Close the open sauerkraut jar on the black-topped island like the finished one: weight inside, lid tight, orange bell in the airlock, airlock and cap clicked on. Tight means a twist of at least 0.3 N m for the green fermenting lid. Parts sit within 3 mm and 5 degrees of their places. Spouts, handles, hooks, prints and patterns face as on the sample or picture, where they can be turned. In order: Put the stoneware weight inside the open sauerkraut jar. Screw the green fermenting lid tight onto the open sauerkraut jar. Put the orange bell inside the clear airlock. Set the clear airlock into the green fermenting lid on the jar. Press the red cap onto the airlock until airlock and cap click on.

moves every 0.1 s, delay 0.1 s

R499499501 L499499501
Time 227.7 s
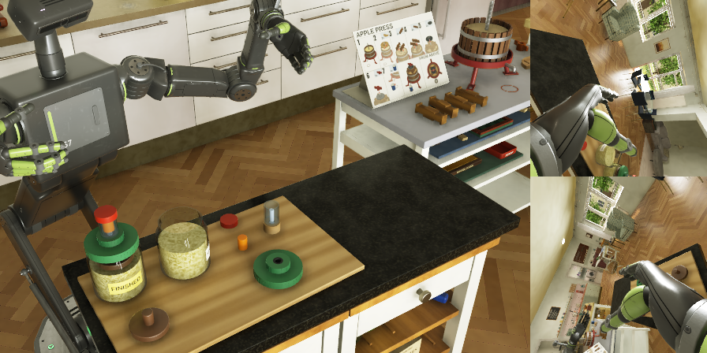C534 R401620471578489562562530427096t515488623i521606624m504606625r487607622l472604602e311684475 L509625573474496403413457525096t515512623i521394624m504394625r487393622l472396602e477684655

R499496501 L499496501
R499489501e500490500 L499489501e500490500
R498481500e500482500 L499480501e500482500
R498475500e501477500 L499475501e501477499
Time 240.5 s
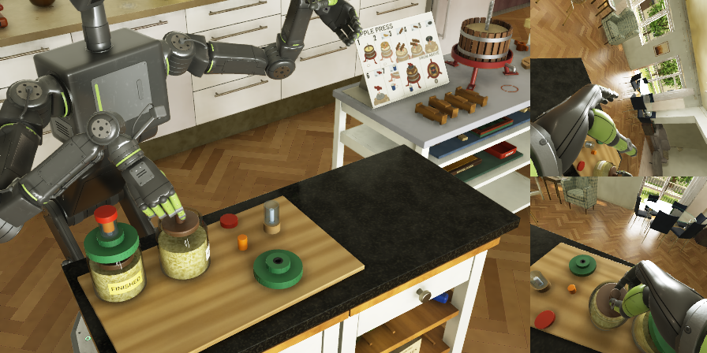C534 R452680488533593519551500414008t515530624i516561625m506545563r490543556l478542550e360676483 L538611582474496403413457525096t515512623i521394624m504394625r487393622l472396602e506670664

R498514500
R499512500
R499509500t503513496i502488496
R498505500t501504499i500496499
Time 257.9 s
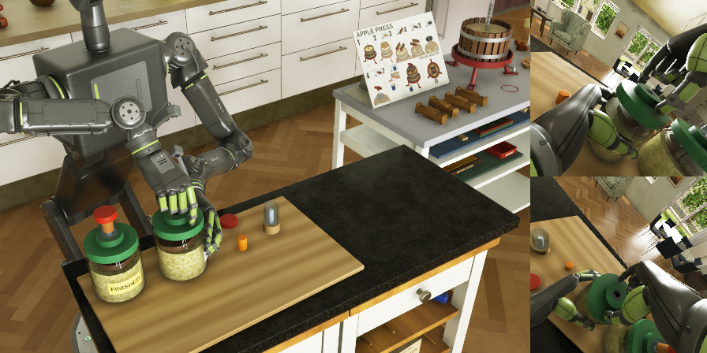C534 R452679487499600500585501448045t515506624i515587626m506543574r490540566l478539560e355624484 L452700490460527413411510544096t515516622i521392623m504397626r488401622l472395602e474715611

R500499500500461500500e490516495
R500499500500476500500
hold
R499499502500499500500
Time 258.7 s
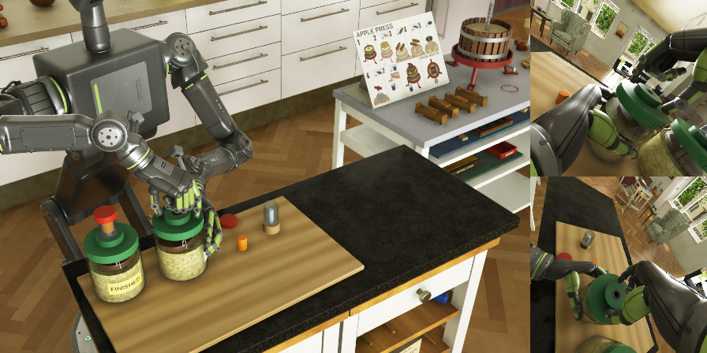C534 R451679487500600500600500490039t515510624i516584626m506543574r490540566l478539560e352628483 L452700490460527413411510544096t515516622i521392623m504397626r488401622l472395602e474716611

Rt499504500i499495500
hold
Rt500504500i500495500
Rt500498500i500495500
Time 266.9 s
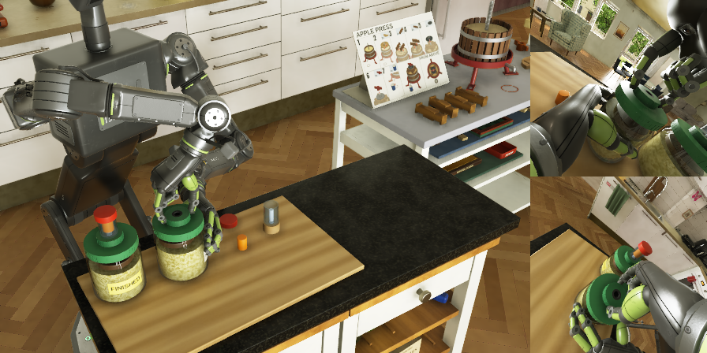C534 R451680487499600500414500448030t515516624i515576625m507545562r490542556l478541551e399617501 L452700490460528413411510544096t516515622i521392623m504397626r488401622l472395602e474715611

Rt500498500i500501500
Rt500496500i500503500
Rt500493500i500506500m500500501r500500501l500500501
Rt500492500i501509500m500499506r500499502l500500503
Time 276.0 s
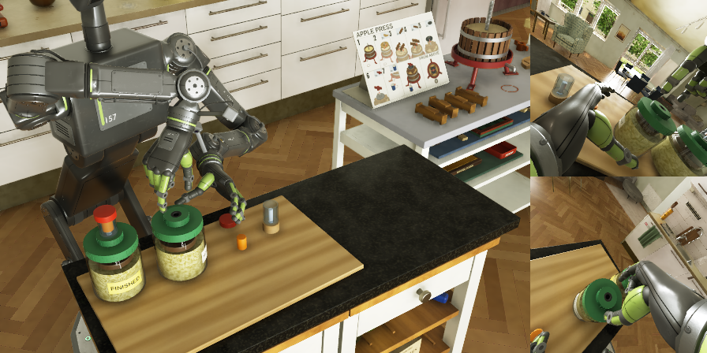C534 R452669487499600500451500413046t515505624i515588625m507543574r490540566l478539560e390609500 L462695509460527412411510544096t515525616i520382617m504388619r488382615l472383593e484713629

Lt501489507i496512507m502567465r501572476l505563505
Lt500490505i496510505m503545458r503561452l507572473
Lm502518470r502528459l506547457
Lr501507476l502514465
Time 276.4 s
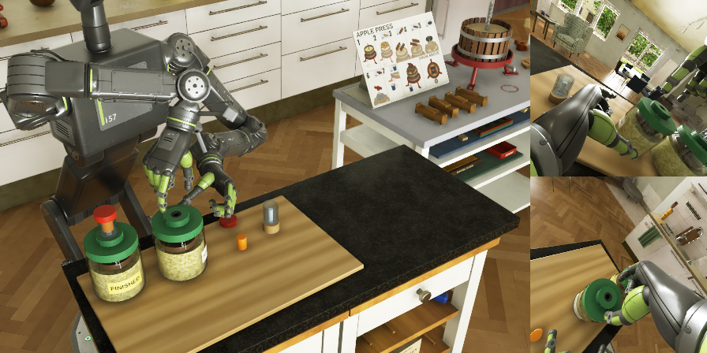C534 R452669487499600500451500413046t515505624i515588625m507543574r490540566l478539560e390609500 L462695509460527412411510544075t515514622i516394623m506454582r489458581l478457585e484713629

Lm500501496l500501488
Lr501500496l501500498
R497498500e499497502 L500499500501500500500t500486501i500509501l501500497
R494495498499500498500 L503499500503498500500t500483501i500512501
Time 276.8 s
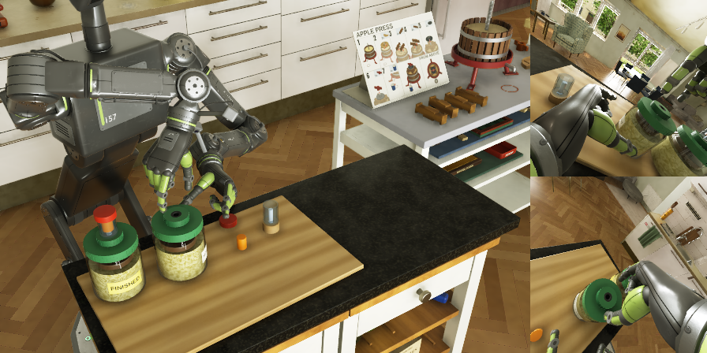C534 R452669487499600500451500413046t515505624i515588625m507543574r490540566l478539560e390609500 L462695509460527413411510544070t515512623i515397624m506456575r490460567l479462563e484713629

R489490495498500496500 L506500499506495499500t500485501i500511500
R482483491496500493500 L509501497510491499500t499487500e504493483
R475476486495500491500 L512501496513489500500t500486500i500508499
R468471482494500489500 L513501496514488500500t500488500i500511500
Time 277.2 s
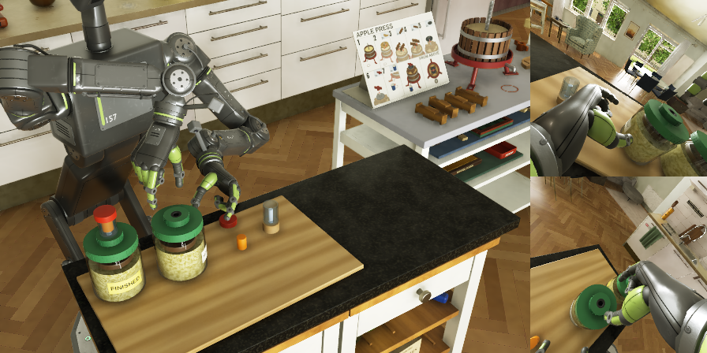C534 R446664484507600496451500413046t515505624i515588625m507543574r490540566l478539560e382606499 L466696508469538413407506536043t515491624i515411625m506456575r491460567l479461560e485712625

R463469479493500487500 L514502496514488499500t500491500i500512500
R461472478492500486500 L514501495514488499500t500498500i500506500
R459480476492500485500 L514501495514488500500t500499500i500505500
R457492475492500485500 L514502496514488500500t500501500i500502500
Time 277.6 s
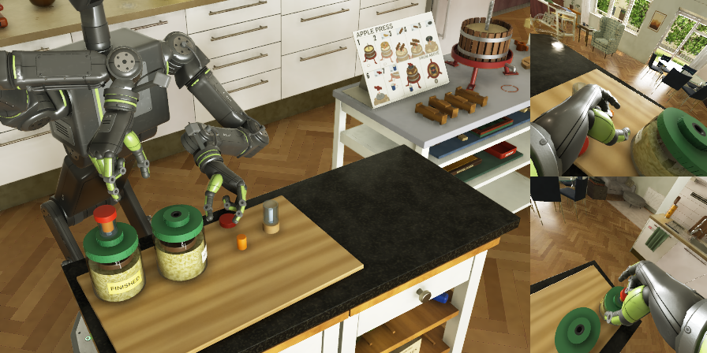C534 R431652474527595485451500413046t515505624i515588625m507543574r490540566l478539560e359604495 L473697506484556418402501520027t515482624i515423625m506456575r491460567l479461560e485708613

R457503474492500485500e438529493 L514502496514489499500t501494499i501508499m500500498r500500498l500499499
R458514475492501486500e440538495 L515502495514489499500t500498500i500502500m500500499r500500499l500499500
R462520478492501487500e446547497 L514501496512489499500t501491499i501509499m500500498r500500498l500500499
R468520482493500489500e455553498 L510501498509492500500t499502500i499498500m500500501r500500501l500500501
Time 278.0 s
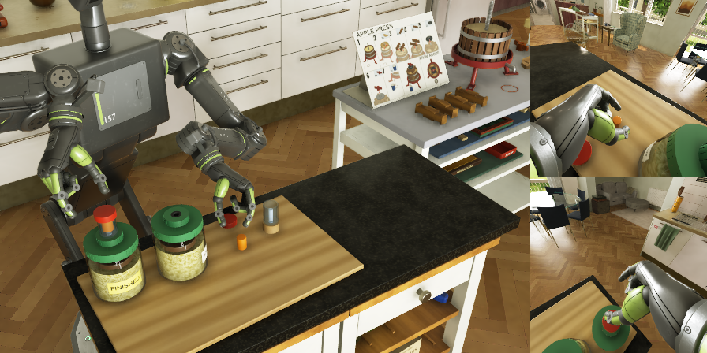C534 R413655462546585474451501413046t515505624i515588625m507543574r490540566l478539560e331617492 L479699504498572430400500503022t515478624i516428625m506456573r491460565l479461559e483703601

R475515486495500492500 L506500500506495500500
R483510491497501495500 L504499501
R490506496498501497500
R496502500499500499500 L501499502
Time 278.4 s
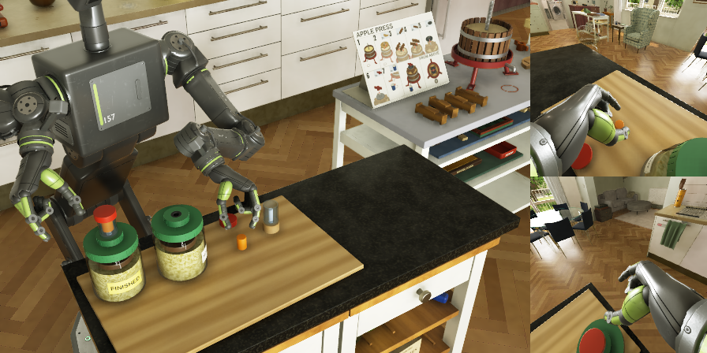C534 R404661456555577469451500413046t515505624i515588625m507543574r490540566l478539560e316635493 L482700504502577436400500497024t515480624i515426625m506456574r491460566l479461560e482700596

hold
hold
hold
L500503501t500499500i500501500
L500508502t501494500i501505500m500500499r499500499l500500498
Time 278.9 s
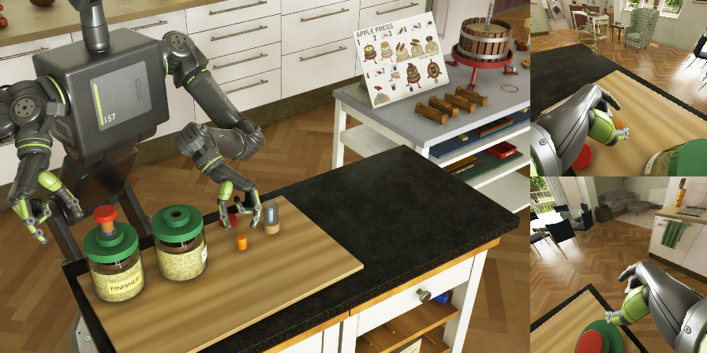C534 R403661456556577469451500413046t515505624i515588625m507543574r490540566l478539560e314637493 L482700504502576436400500497024t515480624i515426625m506456574r491460566l479461560e482700596

L500514503t500498500i500501500m500501500l500500499e500505505
L500517502t500494499i500505499m500500499r500500499l500500499e500506506
L500515502t500499500i500501500m500500501r500500501l500500501e499505505
L500510502t500495499i500505499m500500499r500500499l500500499
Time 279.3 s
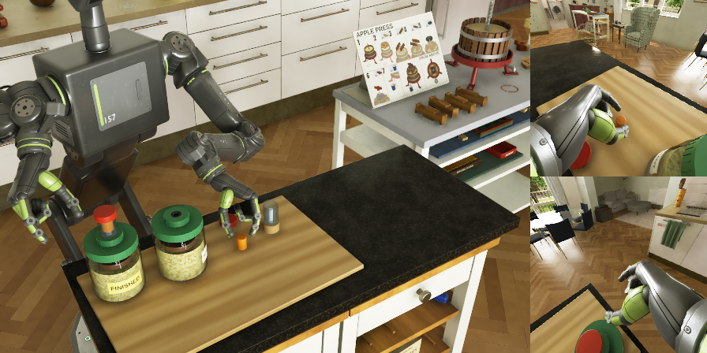C534 R403661456556577469451500413046t515505624i515588625m507543574r490540566l478539560e314637493 L482707504502576436400500497016t515475624i515431625m506457573r490460565l478461559e482702599

L500505502t500503501i500498501m500500501r500500501l500500501
hold
Lr500500501
Lt500495500i500504500
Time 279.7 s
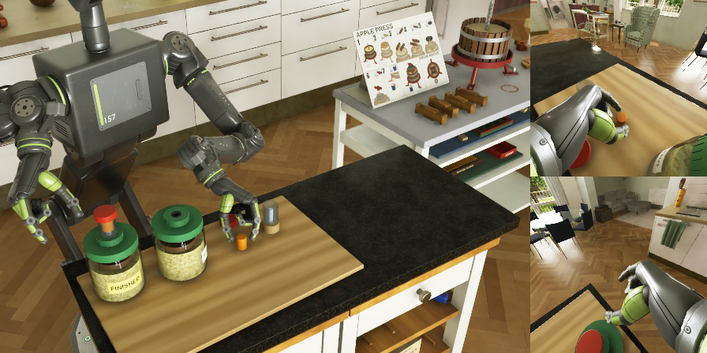C534 R403661456556577469451500413046t515505624i515588625m507543574r490540566l478539560e314637493 L482709504502576436400500497019t515477624i515429625m506457574r490460566l478461560e482703600

hold
Li500505500
Lt500496500i500505500
Lt500496500i500505500
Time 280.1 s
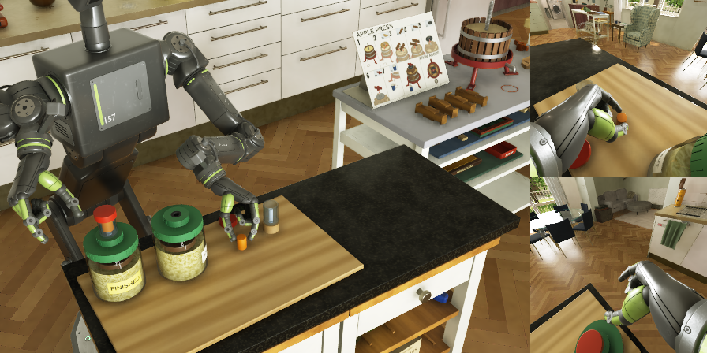C534 R403661456556577469451500413046t515505624i515588625m507543574r490540566l478539560e314637493 L482709504502576436400500497011t515471624i515433626m506457574r490460566l478461560e482703600

Li500505500
Lt500499499i500502499
Lt500495498i500506498m500500499r500500499l501500499
Lt501490497i501510497m500500497r500500497l501500497
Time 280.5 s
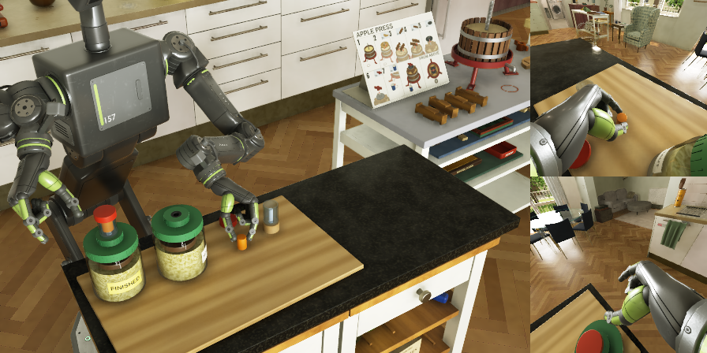C534 R403661456556577469451500413046t515505624i515588625m507543574r490540566l478539560e314637493 L482709504502576436400500497009t515470624i515436625m506457574r490460566l478461560e482703600

Lt501489497i502510497
Lt501489497m500500497r500500497l501500497
Lm500500497r500500497l501500497
Li501510497m500500497r500500497
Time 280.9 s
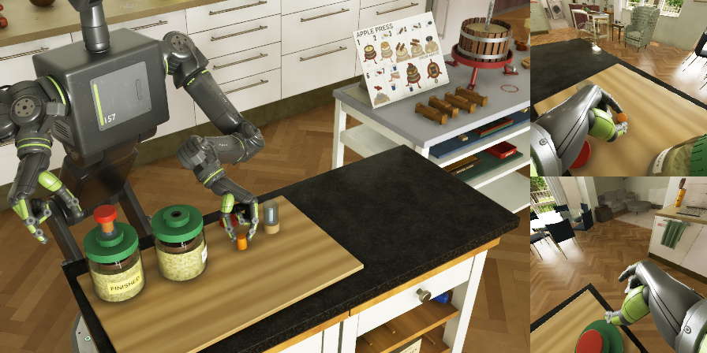C534 R403661456556577469451500413046t515505624i515588625m507543574r490540566l478539560e314637493 L482709504502576436400500497007t515469624i516438625m506456571r490460563l479461556e482703600

Lm500500497r500500497l500500498
Lm500500497r500500497l500500498
hold
Lm500500497r500499498l500499498
hold
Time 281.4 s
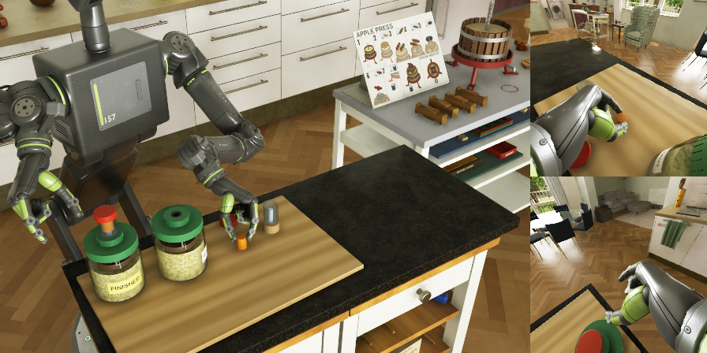C534 R403661456556577469451500413046t515505624i515588625m507543574r490540566l478539560e314637493 L482709504502576436400500497007t515469624i516438625m507456566r490460558l479460553e482703600

L501499502
Lm500499498r500499499l500499499
hold
hold
L500494501r499499499l500499499
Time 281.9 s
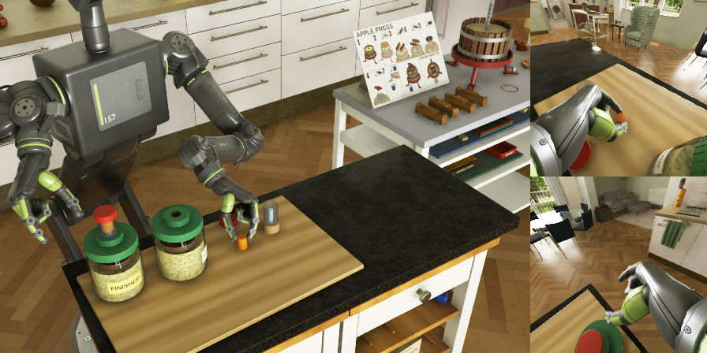C534 R403661456556577469451500413046t515505624i515588625m507543574r490540566l478539560e314637493 L482709504502576436400500497008t515469624i516438625m507455563r490459557l478459551e482703600

L500488502
L502480504500502500500
L506472508500504500500
L512464512500507500500
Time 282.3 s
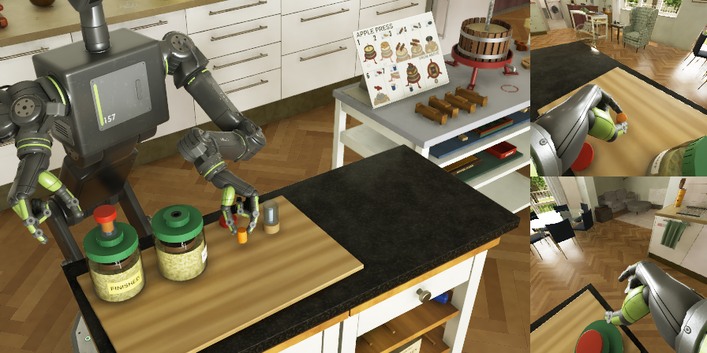C534 R403661456556577469451500413046t515505624i515588625m507543574r490540566l478539560e314637493 L483703505501577436400500499008t515469624i516438625m507455563r490458556l478458551e483702599

L517460516500510500500e522482510
L523464523500511500500e526483520
L527472527500511500500e524488528
L526486526499509500500e518495532
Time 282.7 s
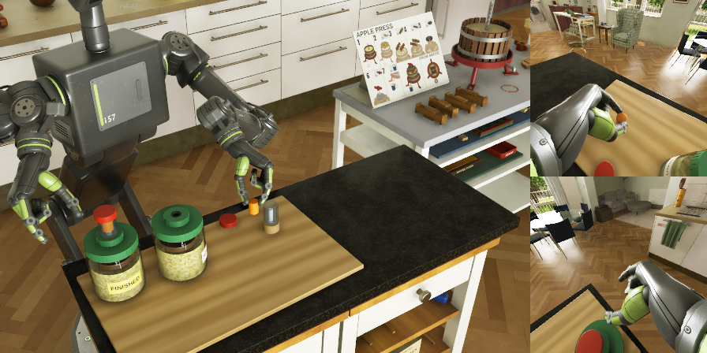C534 R403662456556577469451500413046t515505624i515588625m507543574r490540566l478539560e314637493 L491688512492577436401500513008t515469624i516438625m507455563r490458556l478458551e492695604

L523498523499507500500
L514505516500504500500
L507507508
hold
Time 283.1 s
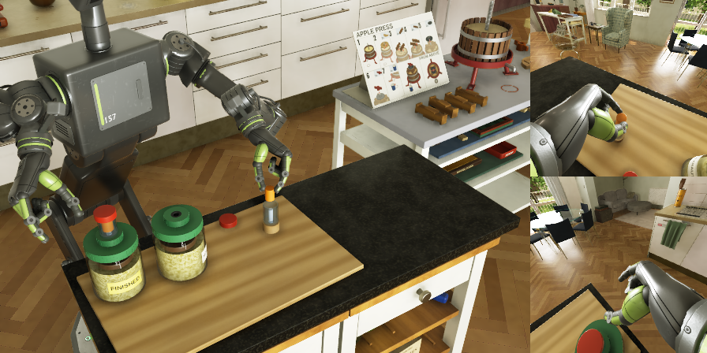C534 R403661456556577469451500413046t515505624i515588625m507543574r490540566l478539560e314637493 L499687520486576437402500522008t515469624i516438625m507455563r490458556l478458551e498695617

L500501501500500500500
hold
hold
L500503502
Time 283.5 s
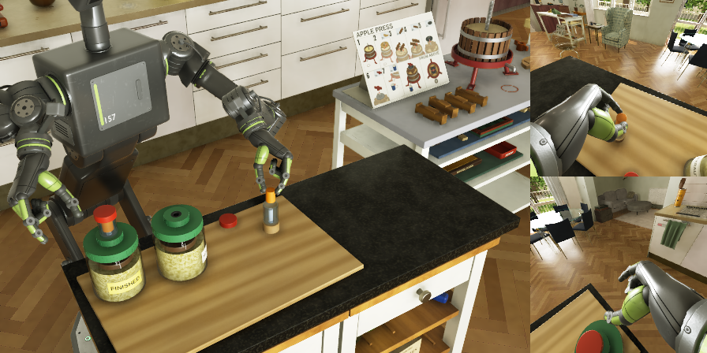C534 R403661456556577469451500413046t515505624i515588625m507543574r490540566l478539560e314637493 L499688520486577437402500522008t515469624i516438625m507455563r490458556l478458551e498695618

L500508501
L500511501
L500511502
L500510502
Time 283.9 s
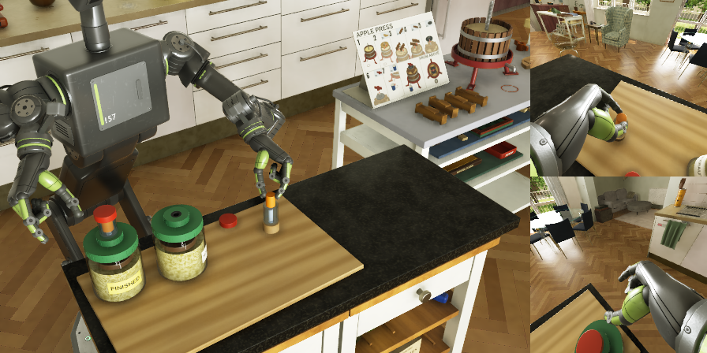C534 R403661456556577469451500413046t515505624i515588625m507543574r490540566l478539560e314637493 L499693520486577437402500522008t515469624i516438625m507455563r490458556l478458551e496697620

L500508501t501492498i501507498r500499500
L500504501t500497499i500502499
Lt500501500i500499500r500501500
Lt500503500i500497500r500501500
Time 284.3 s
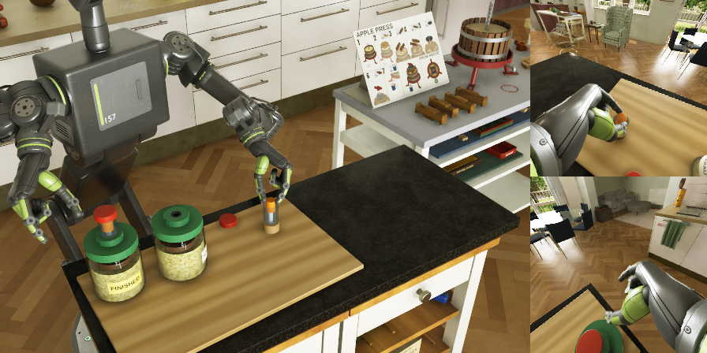C534 R403661456556577469451500413046t515505624i515588625m507543574r490540566l478539560e314637493 L499695520486577437402500522009t515470624i515437625m507455563r490457556l478458551e496699620

Lt500505500i500495500
Lt500516500i500485500m500499503r500500503l500502504
Lt500513500m500502507r500501504l500501503
Li500491500m500502508r500501507l501502505
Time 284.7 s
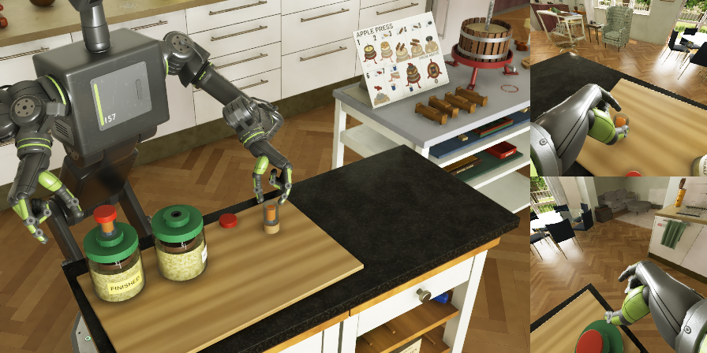C534 R403661456556577469451500413046t515505624i515588625m507543574r490540566l478539560e314637493 L499695520486577437402500522025t515480624i515426625m507455565r490459558l478459553e496699621

Lt500503500m500501507l501501502
Lr500500504l500500502
Lm500499503r500500502l500500502
Lr500500502
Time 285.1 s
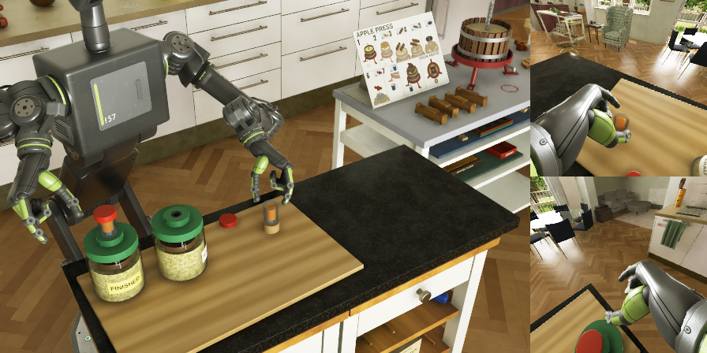C534 R403661456556577469451500413046t515505624i515588625m507543574r490540566l478539560e314637493 L499695520486577437402500522032t515486624i515421625m507456574r490460565l478460557e496699621

Lr500500502
Ll500500502
hold
L500500502t500499500i500501500l501501502
L500504502
L500509501
L500512501
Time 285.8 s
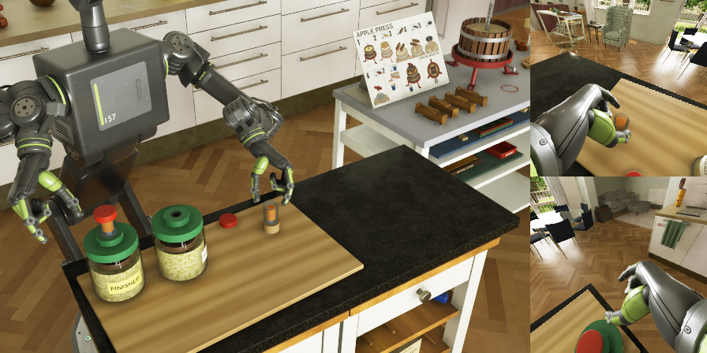C534 R403661456556577469451500413046t515505624i515588625m507543574r490540566l478539560e314637493 L499696520486577437402500522032t515485624i515421625m507456574r490460566l479461560e495699621

L500511501
L500506501
hold
L500499502
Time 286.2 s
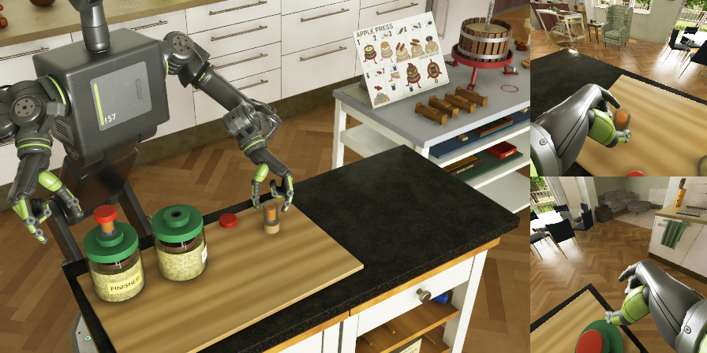C534 R403661456556577469451500413046t515505624i515588625m507543574r490540566l478539560e314637493 L499701520486577437402500522031t515485624i515422625m507456574r490460566l479461560e494701622

Lt500495500i500505500
hold
Li500504500
L500499501t500496500i500504500
Li500504500
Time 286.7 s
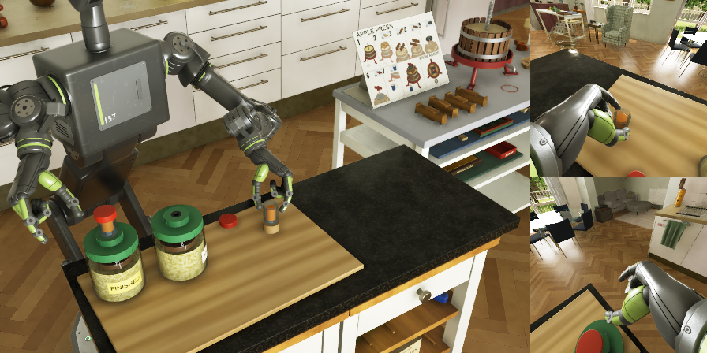C534 R403661456556577469451500413046t515505624i515588625m507543574r490540566l478539560e314637493 L499701520486577437402500522024t515481624i515427625m507456574r490460566l479461560e494701623

Lt500497500i500504500
Lt500497500i500504500
Lt500501500i499500500
Lt501493499i501506499m500500499r500500499l500499499
Lt501486497i502513497m500500497r500500497l500500497
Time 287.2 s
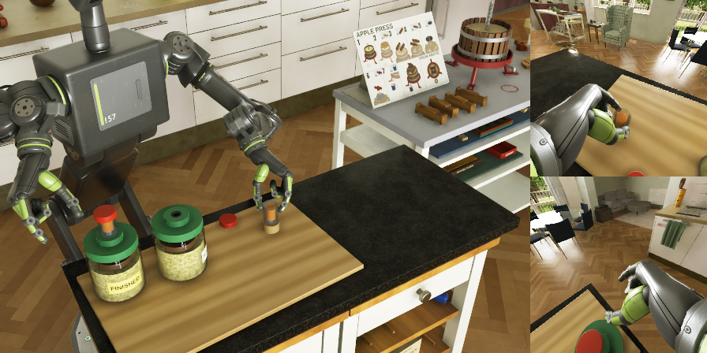C534 R403661456556577469451500413046t515505624i515588625m507543574r490540566l478539560e314637493 L499701520486577437402500522021t515479624i515430625m507456574r490460566l479461560e494701623

Lt501481496i502518495l501500497
Lt501483496i502517495m500500497r500500497l501500497
Lt501482496i502518495m500500497r500500497l501499497
Lt501487497i502513497m500500497r500500497
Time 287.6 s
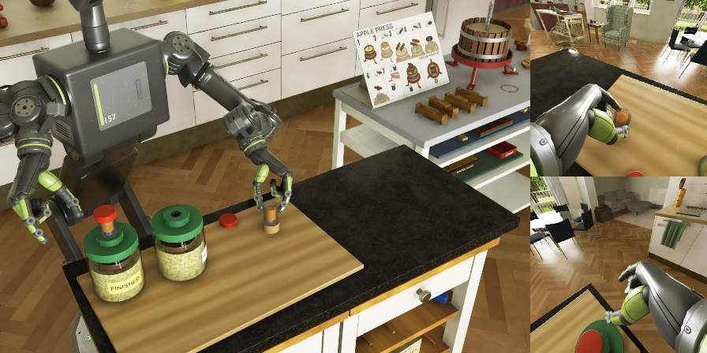C534 R403661456556577469451500413046t515505624i515588625m507543574r490540566l478539560e314637493 L499701520486577437402500522018t515477624i515431625m507456571r490460563l479461557e494701623

Lt501492499i501508499m500500497r500500497l500500498
L500498501m500500497r500500497l500500498
L500494501m500500497l500500498
L500488501m500500497r500499498l500499498
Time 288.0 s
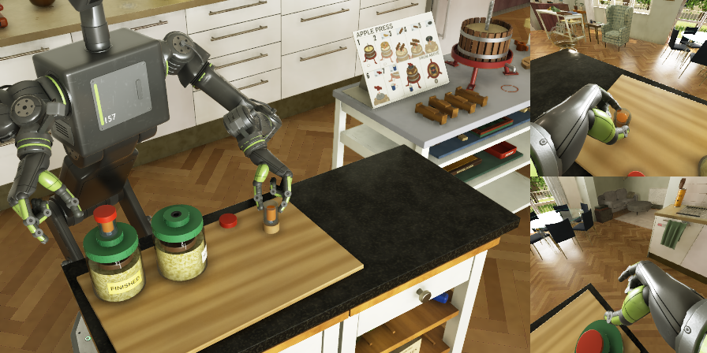C534 R403661456556577469451500413046t515505624i515588625m507543574r490540566l478539560e314637493 L499701520486577437402500522019t515477624i515431626m507456567r490460560l479460554e494701623

L499481502e506490494
L498475501500501500500m500499498r500499498l500499499
L493469497500503500500
L487466492500505500500
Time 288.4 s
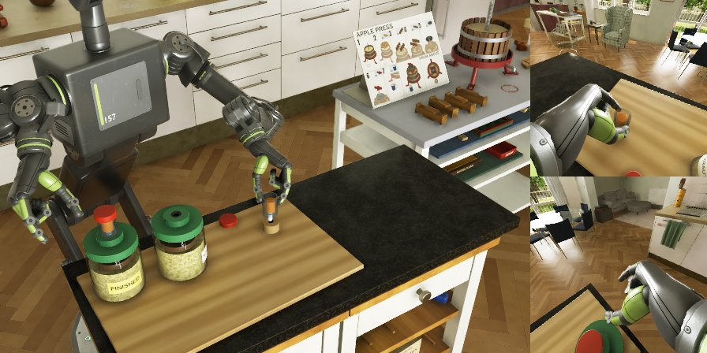C534 R403661456556577469451500413046t515505624i515588625m507543574r490540566l478539560e314637493 L499693520486577437402500522019t515477624i515431626m507456564r490459557l479459552e496698620

L481461488500506500500r499498499l500499500
L479458486500507500500
L477457485500508500500e502473469
L474459484500509500500
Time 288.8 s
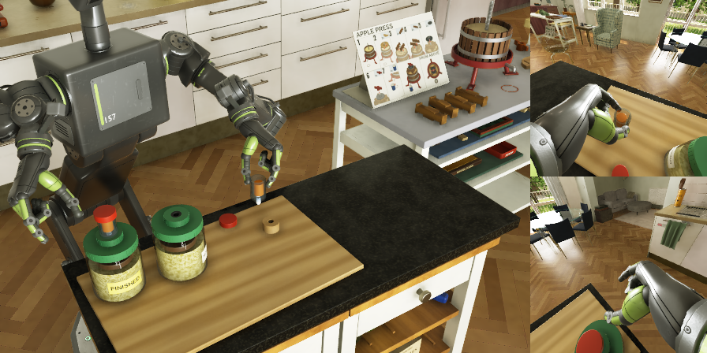C534 R403661456556577469451500413046t515505624i515588625m507543574r490540566l478539560e314637493 L491677515480577439405500530019t515477624i515431626m507455563r490457556l478458551e497690608

L470465481499509500500
L466473478499509500500e497471474
L461482475500509500500e502463481
L460490474500508500500t500491498i501509498e500463482
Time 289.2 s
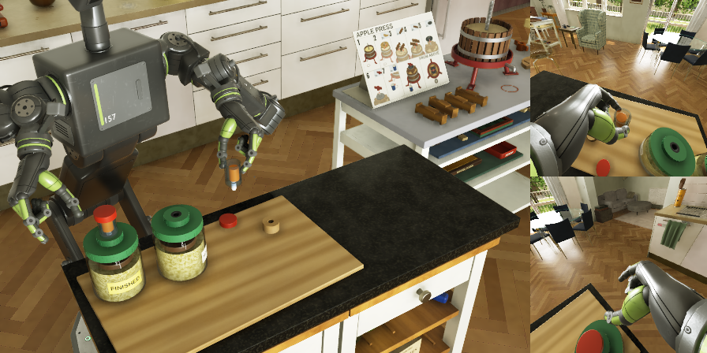C534 R403661456556577469451500413046t515505624i515588625m507543574r490540566l478539560e314637493 L478663506473577442410500543019t515477624i515431626m507455563r490457556l478458551e496678595

L459496473499508500500t500489497i501511497e491476478
L460499474499508501500t501487497i502513496m500500499
L464501477500507501500t501489498i502511497
L471503482500505500500t501491498i501509498
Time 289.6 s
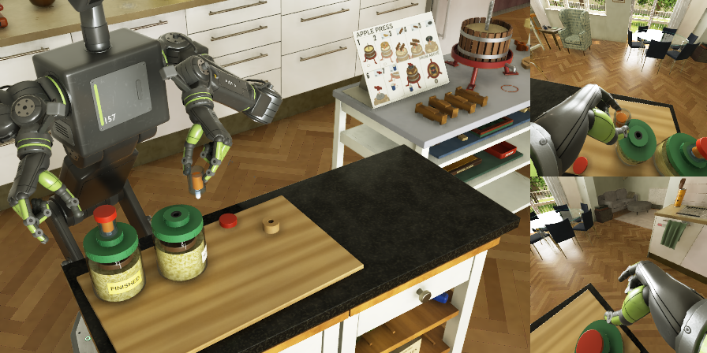C534 R403661456556577469451500413046t515505624i515588625m507543574r490540566l478539560e314637493 L460661494466577446416500554019t515477624i515431625m507455563r490457556l478458551e493667586

L482505489499503500500i501508499
L491506496499502500500
L497504500
Lt501492499i501509498
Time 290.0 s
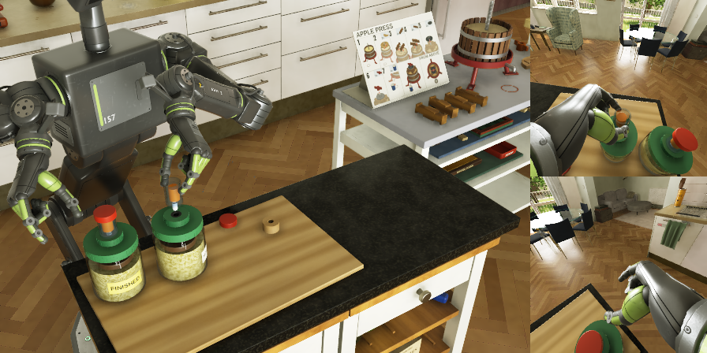C534 R403661456556577469451500413046t515505624i515588625m507543574r490540566l478539560e314637493 L451663488463577448419500558019t515477624i515431626m507455562r490457556l478458551e488668581

hold
hold
L501501503
L501503505
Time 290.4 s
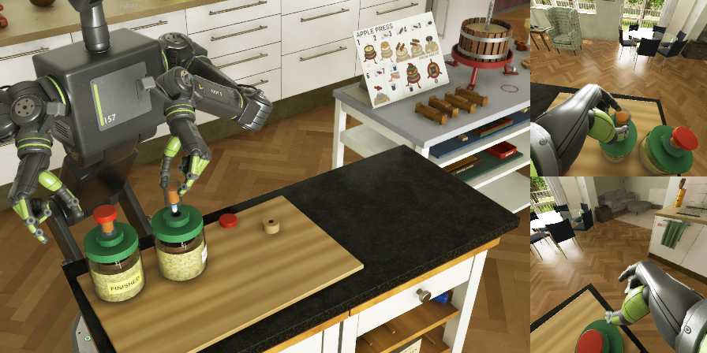C534 R403661456556577469451500413046t515505624i515588625m507543574r490540566l478539560e314637493 L451664488463577448419500558019t515477624i515431626m507455562r490457556l478458551e488668581

L501505504
L500507503
L500509502
L500509502
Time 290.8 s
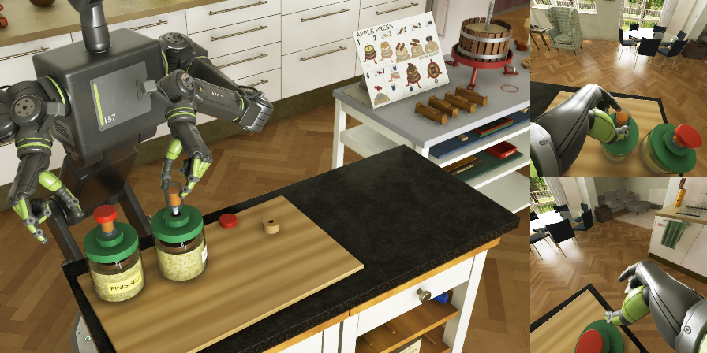C534 R403661456556577469451500413046t515505624i515588625m507543574r490540566l478539560e314637493 L451666489463577448419500558019t515477624i515431626m507455562r490457556l478458551e488670582

L500508502
L500507502t501494499i501506499
Lt500498500i500502500
L500500502t500501500i500499500
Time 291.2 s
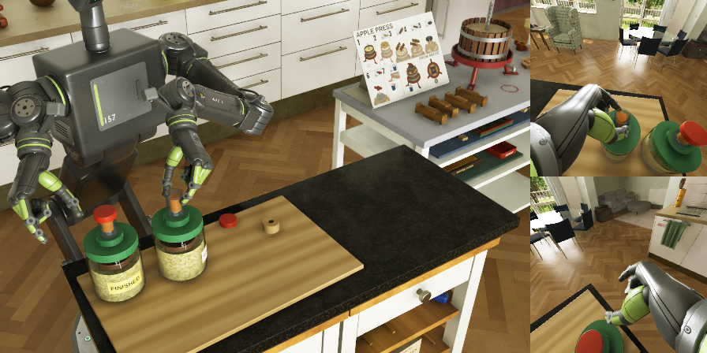C534 R403661456556577469451500413046t515505624i515588625m507543574r490540566l478539560e314637493 L451670489463576448419500558020t515477624i515431626m507455562r490457556l478458551e488673583

Lt500503500i500497500
Lt500505500i500495500
Lt500508500i500490500m500501505r500502503l501502503
Lt500506500i500493500m500502507r500502506l500501503
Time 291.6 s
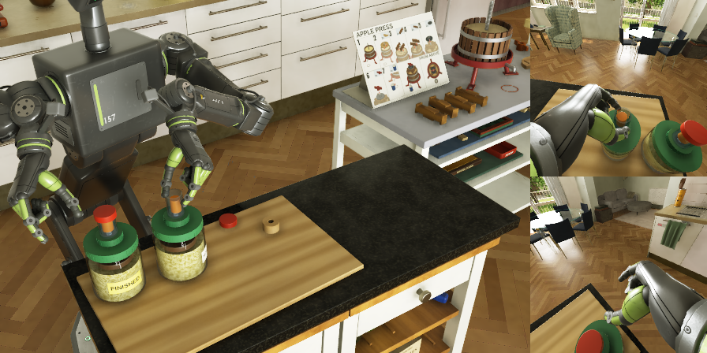C534 R403661456556577469451500413046t515505624i515588625m507543574r490540566l478539560e314637493 L451670489463577448419500558024t515480624i515427626m507455562r490457556l478458551e488673583

Lm500502508r500500505l500502505
Lt500501500m499500506r500500503l500501503
Lm499499504r500500502
Lm500499503r500500502l501500502
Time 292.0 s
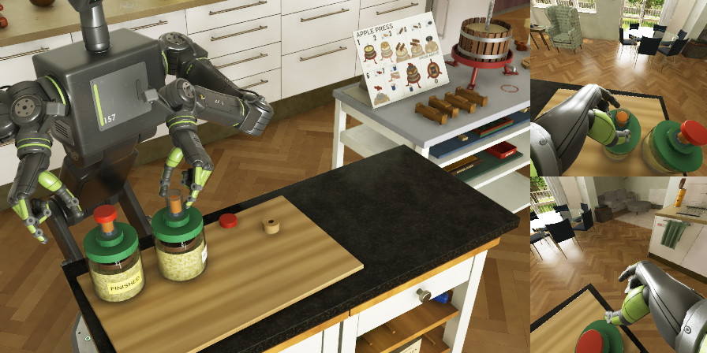C534 R403661456556577469451500413046t515505624i515588625m507543574r490540566l478539560e314637493 L451670489463577448419500558032t515486624i515420626m507457571r490459562l478460556e488673583

Lr500500502
Lm500500501r500500502
Ll500500502
Lr500501501
L500498502r500501501
L500494502r500501501
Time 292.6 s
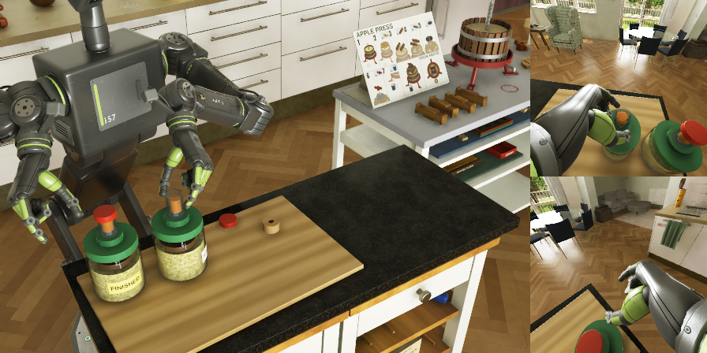C534 R403661456556577469451500413046t515505624i515588625m507543574r490540566l478539560e314637493 L451670489463577448419500558033t515486625i515420626m506456574r490460565l478461560e488673583

L500489502t500505500i500495500e501491498
L503486507
L508489514
L513507523501500499500
